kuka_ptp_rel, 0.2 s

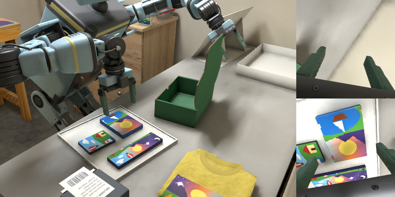R joints 148 69 -105 131 95 -89 80, 418 -306 92, 15 -4 -99, 33 94 2, 109. L joints 148 38 -109 92 77 -52 -20, 694 179 193, 71 -17 -69, 71 19 68, 72. Torso joints 341. Base. Camera 859 -1009 591, -37 79 -49, 90 44 3

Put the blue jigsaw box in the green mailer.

R: PTP_REL {A1 -3.95, A2 0.36, A3 -1.51, A4 1.11, A5 -4.55, A6 3.02, A7 0.99}
L: PTP_REL {A1 -0.01, A2 -0.08, A3 0.00, A4 -0.07, A5 0.01, A6 -0.01, A7 0.00}
